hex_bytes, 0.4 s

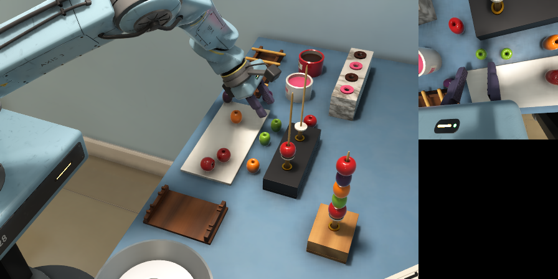R 80 680 822, 51 83 -22, -41 1 -91, 40. Camera 740, -4 68 73, 100 5 0

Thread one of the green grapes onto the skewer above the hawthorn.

7EC7F19C680080080072E
